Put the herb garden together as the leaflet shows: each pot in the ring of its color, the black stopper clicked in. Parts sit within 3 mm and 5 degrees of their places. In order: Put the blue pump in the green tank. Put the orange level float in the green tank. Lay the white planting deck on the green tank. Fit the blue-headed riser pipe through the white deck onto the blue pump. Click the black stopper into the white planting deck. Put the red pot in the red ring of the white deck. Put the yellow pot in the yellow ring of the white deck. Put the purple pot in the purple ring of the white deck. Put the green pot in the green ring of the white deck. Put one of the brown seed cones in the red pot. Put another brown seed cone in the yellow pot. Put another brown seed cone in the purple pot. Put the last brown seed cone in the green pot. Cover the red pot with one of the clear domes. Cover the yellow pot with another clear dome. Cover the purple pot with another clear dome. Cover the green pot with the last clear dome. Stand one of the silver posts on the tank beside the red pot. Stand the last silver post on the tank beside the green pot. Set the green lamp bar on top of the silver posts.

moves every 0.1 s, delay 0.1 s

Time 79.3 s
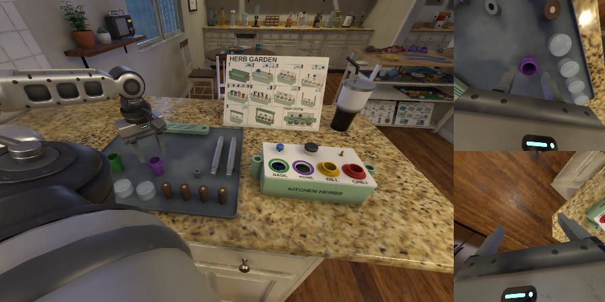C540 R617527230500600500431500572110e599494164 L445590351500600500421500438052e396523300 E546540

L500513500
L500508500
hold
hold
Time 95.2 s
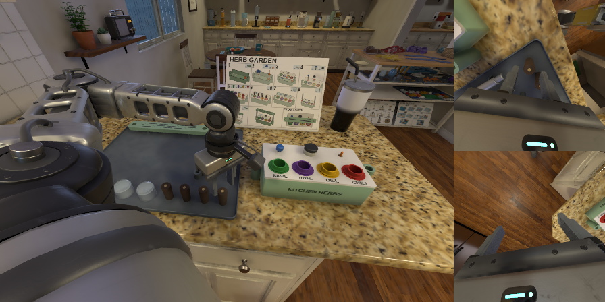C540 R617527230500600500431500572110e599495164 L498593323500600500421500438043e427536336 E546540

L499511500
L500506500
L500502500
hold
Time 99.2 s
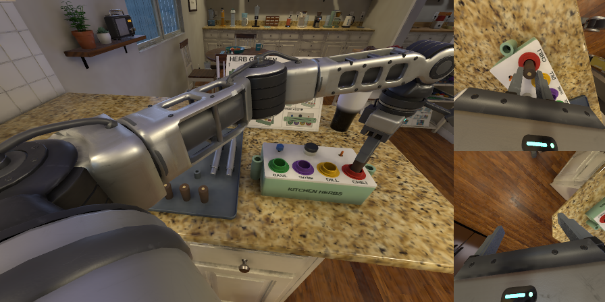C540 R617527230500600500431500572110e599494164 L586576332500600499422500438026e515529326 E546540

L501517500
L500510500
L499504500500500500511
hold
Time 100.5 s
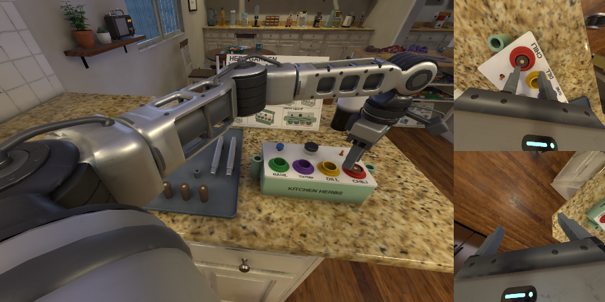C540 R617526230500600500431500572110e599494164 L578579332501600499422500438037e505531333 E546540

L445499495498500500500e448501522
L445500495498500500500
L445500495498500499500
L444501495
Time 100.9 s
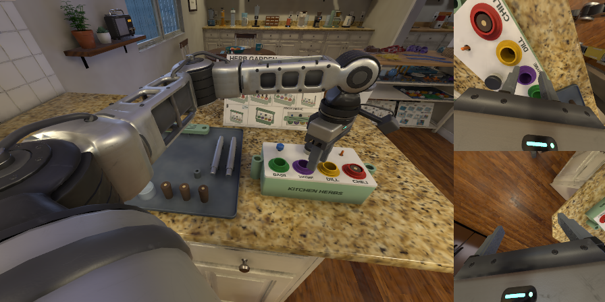C540 R617526230500600500431500572110e599494164 L554578330502600497422500438040e482532343 E546540

L444501495498500500500
L445501495498500500500
L445501495498500500500
L445500495498500500500
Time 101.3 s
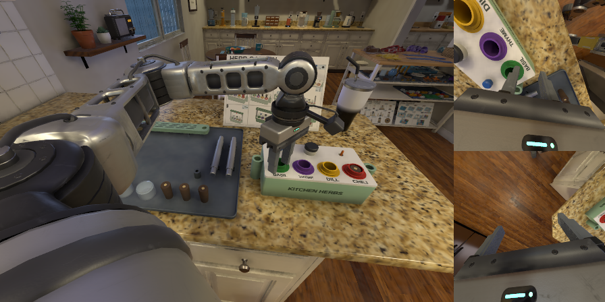C540 R617526230500600500431500572110e599494164 L530578328504600496422501438040e458533345 E546540

L445501496498500500503
L445502496
L445505495498500499500
L447512495
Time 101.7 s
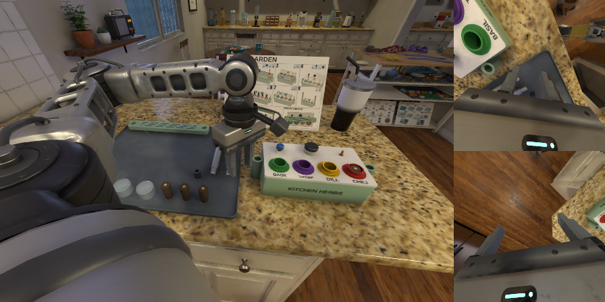C540 R617526230500600500431500572110e599494164 L506579326505600494422500438043e432533338 E546540

L452518496
L468523498499501500500
L483524499
L494515500
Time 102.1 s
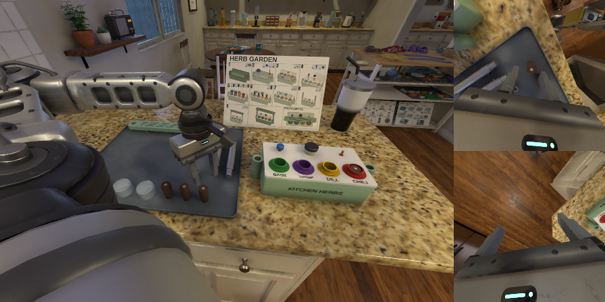C540 R617526230500600500431500572110e599494164 L487586324507599492421500438043e411531324 E546540

hold
L500500500
L500500500
L500501500
L500506500500499500500
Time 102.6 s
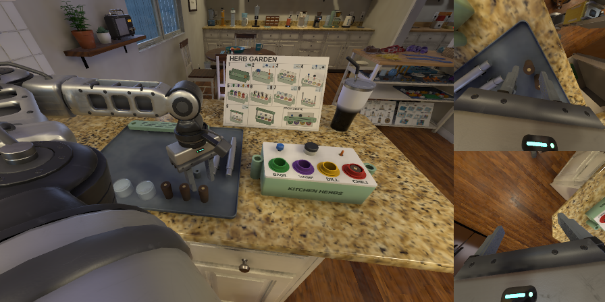C540 R617526230500600500431500572110e599494164 L485590324506599491421500439043e410531322 E546540

L500512500
L500514501
L500512501
L499507500
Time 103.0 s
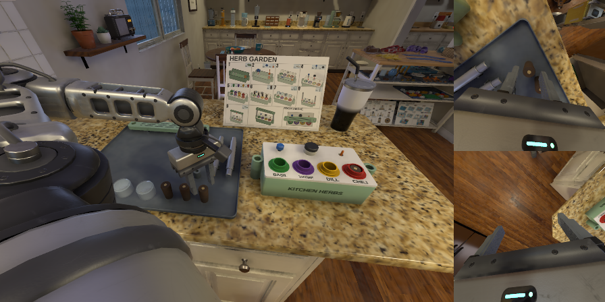C540 R617526230500600500431500572110e599494164 L485594324507599492422500438043e410531323 E546540

hold
L500500500
L500500500500500500472
hold
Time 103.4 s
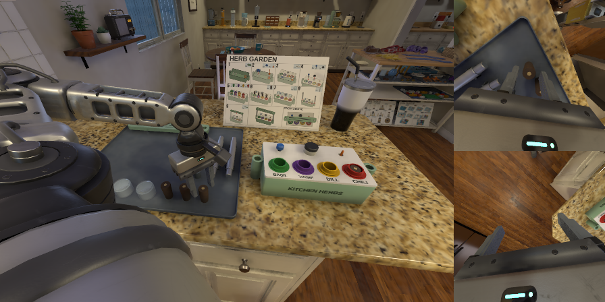C540 R617526230500600500431500572110e599494164 L485596324507599492422500438043e410531323 E546540

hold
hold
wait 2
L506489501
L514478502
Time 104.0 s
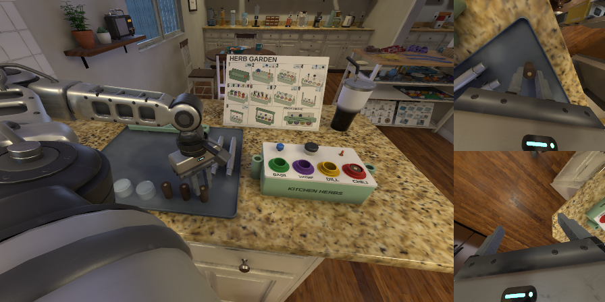C540 R617526230500600500431500572110e599494164 L485596324507599491422500438026e410531323 E546540

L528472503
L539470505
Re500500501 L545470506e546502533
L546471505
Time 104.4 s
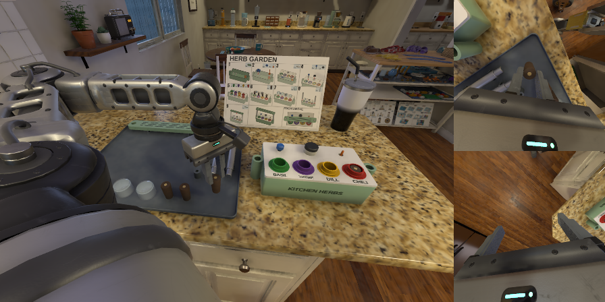C540 R617526230500600500431500572110e599494164 L496584326506599492422500438026e420533332 E546540

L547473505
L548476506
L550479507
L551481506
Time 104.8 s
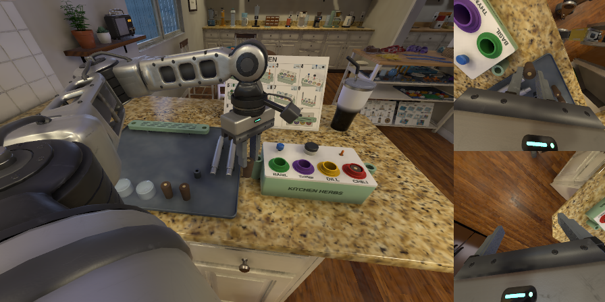C540 R617526230500600500431500572110e599494164 L517572328506599491422499438026e443531343 E546540

L552485506
L553489506e551492502
L554495507e551492497
L554499507e549495494
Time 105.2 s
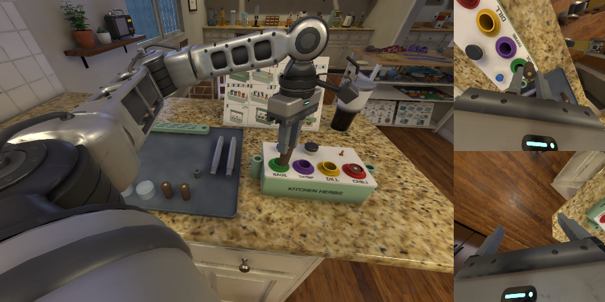C540 R617527230500600500431500572110e599494164 L539566331506599491422499438026e467529345 E546540

L554501507e550497490
L552503507e547497487
L541510506e538500487
L528512504e525502490
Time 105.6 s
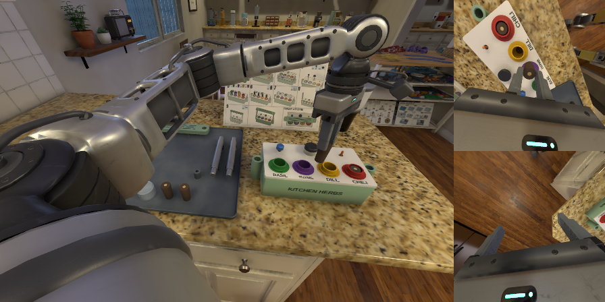C540 R617527230500600500431500572110e599494164 L563566333506599491422499438026e489527341 E546540

L513508503
hold
hold
hold
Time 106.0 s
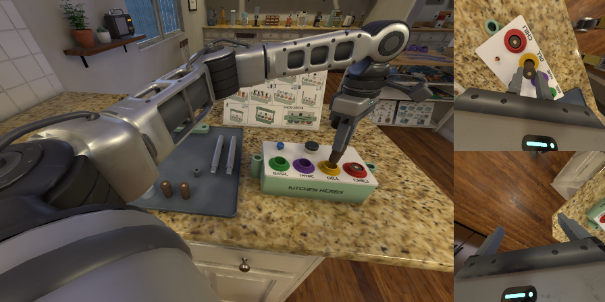C540 R617525230500600500431500572110e599494164 L570568334506599491422500438026e496526338 E546540

L500501500
hold
Re501495498 L500505500e500498501
L500513499500500501500
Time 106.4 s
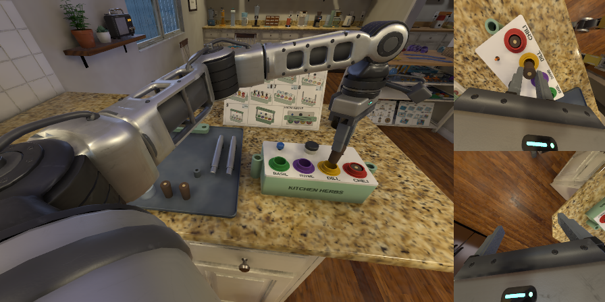C540 R617526230500600500431500572110e599494164 L570568335507599492422500438026e495526338 E546540

L500521499
L500526500
L500524500
L499520500
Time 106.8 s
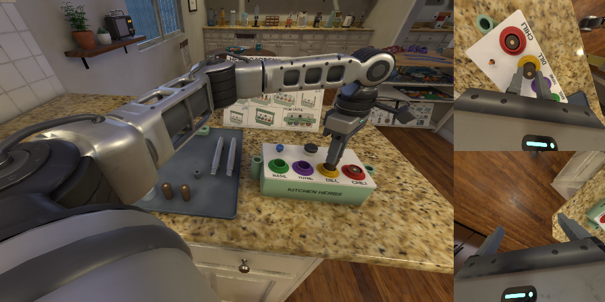C540 R617527230500600500431500572110e599494164 L570579334506599491422499438026e495531339 E546540

L500514500
L500507500
L500502500500500500511
hold
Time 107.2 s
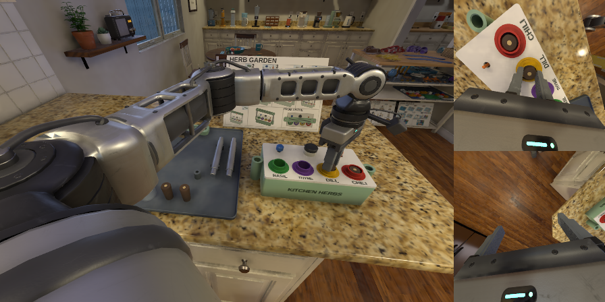C540 R617527230500600500431500572110e599494164 L570584334506599491422499438026e495534339 E546540

hold
hold
hold
hold
L495489500
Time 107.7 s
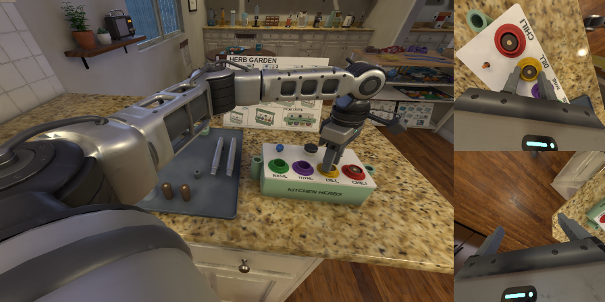C540 R617527230500600500431500572110e599494164 L570584334506599492422499438037e495534339 E546540

L487480499
L471482497
L456490496e459494513
L449498496
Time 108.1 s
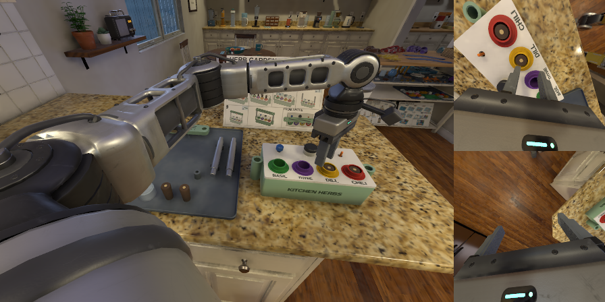C540 R617527230500600500431500572110e599494164 L561578334506599492422500438037e489532341 E546540

L447503495499500500503
L447505495
L447506495
L447507495500500501500
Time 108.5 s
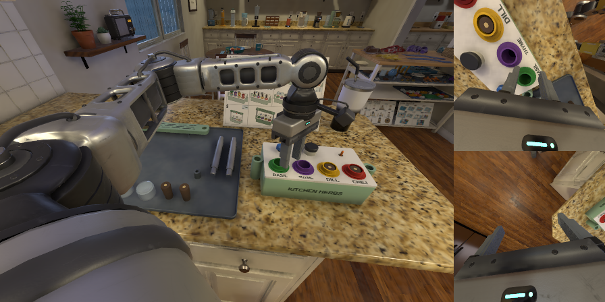C540 R617527230500600500431500572110e599494164 L538578332507599492422500438040e466532345 E546540

L448507495
L448507495
L447507495
L447507495
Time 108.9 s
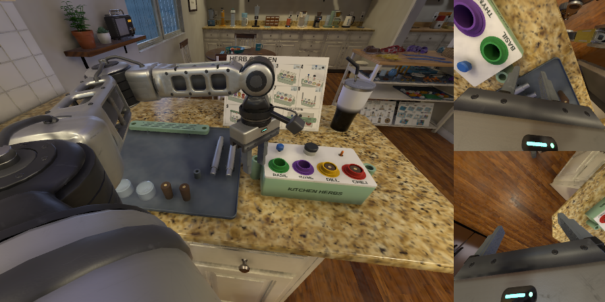C540 R617527230500600500431500572110e599494164 L516581330507599492422500438040e444533343 E546540

L447507495499501501503
L448507495
L448507495500500500500
L448508496
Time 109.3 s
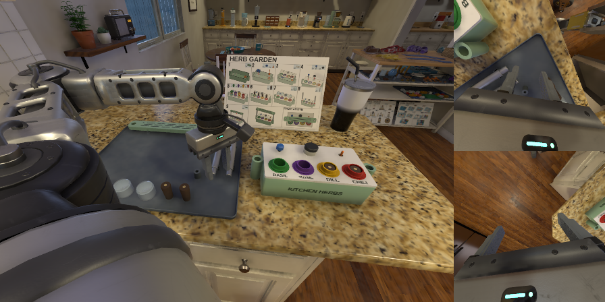C540 R617527230500600500431500572110e599494164 L493584328506599492421500438043e420532331 E546540

L451510496
L462512497
L475513498
L488509499
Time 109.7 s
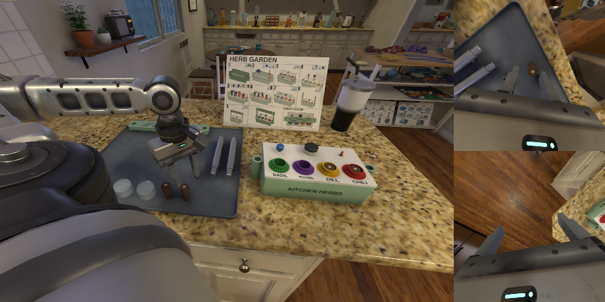C540 R617527230500600500431500572110e599494164 L474588326507599492421500438043e402529312 E546540

L496503500
hold
hold
L501506500
